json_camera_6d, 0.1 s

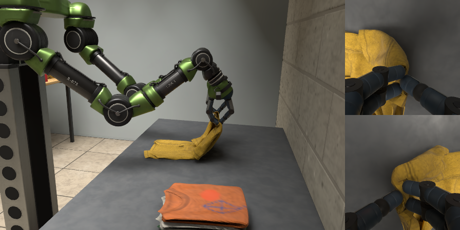R 175 21 1093, 1 95 30, -99 -3 14, 0, tips 0 -8 143, 12 8 145, -12 9 145. L 189 -18 1240, 0 98 22, 100 2 -9, 0, tips 0 6 143, 12 -6 145, -12 -7 145. Base. Camera 1268, 1 -97 -26
{"right": {"position": [0.175, 0.021, 1.093], "rotation": [-0.143, 0.296, -0.944, -0.990, -0.032, 0.140], "gripper": 0.000, "thumb": [0.000, -0.008, 0.143], "index": [0.012, 0.008, 0.145], "middle": [-0.012, 0.009, 0.145]}, "left": {"position": [0.189, -0.018, 1.240], "rotation": [0.092, -0.221, 0.971, 0.996, 0.017, -0.091], "gripper": 0.000, "thumb": [0.000, 0.006, 0.143], "index": [0.012, -0.006, 0.145], "middle": [-0.012, -0.007, 0.145]}, "base": [0.000, 0.000, 0.000]}

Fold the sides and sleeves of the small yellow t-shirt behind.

{"right": {"position": [0.193, 0.032, 1.094], "rotation": [-0.143, 0.295, -0.945, -0.990, -0.040, 0.137], "gripper": 0.000, "thumb": [0.000, -0.004, 0.141], "index": [0.012, 0.005, 0.143], "middle": [-0.012, 0.005, 0.143]}, "left": {"position": [0.206, -0.007, 1.241], "rotation": [0.083, -0.213, 0.974, 0.996, 0.023, -0.080], "gripper": 0.000, "thumb": [0.000, 0.001, 0.141], "index": [0.012, -0.002, 0.143], "middle": [-0.012, -0.003, 0.144]}, "base": [0.000, 0.000, 0.000]}
